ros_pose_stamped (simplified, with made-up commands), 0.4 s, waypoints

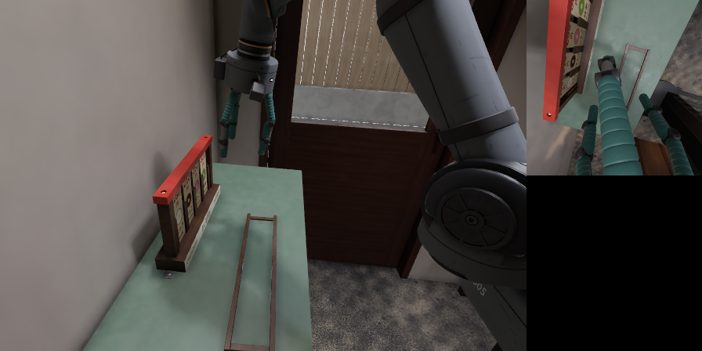R 536 -336 265, 14 -9 -99, -52 -86 1, 90. Camera 446 254 515, 5 -88 -48, -100 -8 5
pose: {position: {x: 0.5357, y: -0.3361, z: 0.2647}, orientation: {x: 0.960, y: -0.267, z: 0.080, w: 0.025}}
gripper: {position: 0.0901}

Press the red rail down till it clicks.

finished: true
